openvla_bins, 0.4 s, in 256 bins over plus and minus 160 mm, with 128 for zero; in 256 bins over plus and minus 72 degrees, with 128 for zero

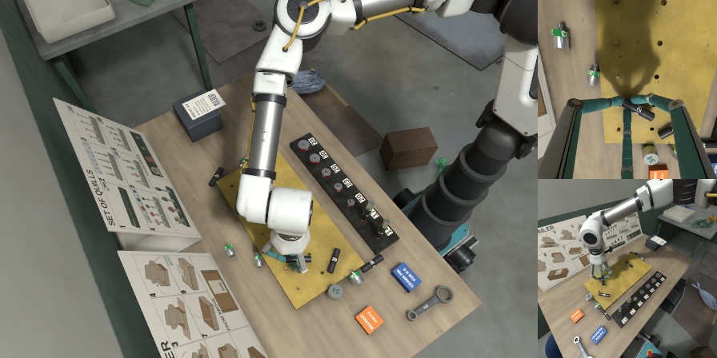R 52 201 928, 4 50 87, 100 -5 -1, 13, tips 0 -12 198, 12 7 199, -12 7 199. Base. Camera 946, -4 -49 -87

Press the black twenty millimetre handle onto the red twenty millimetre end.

139 94 91 106 113 82 0 128 128 128 128 128 128 128 128 128 128 128 128
